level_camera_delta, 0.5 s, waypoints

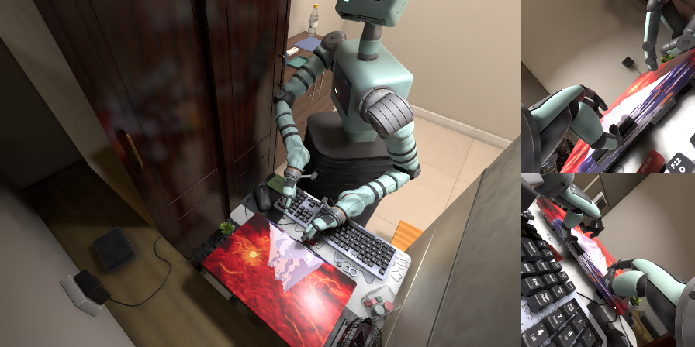R 102 778 527, -19 89 -42, -31 -46 -83, 0, tips 27 65 80, 24 92 102, 4 34 54. L 161 766 399, -55 71 -43, 55 70 45, 19, tips 14 -18 90, 14 -61 91, 5 -37 62. Camera 836, 1 74 67, 100 -2 0

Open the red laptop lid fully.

R492517506502505495500t501500500i500500500m500500500 L500503501500500501501t500500499i499499500m500500501
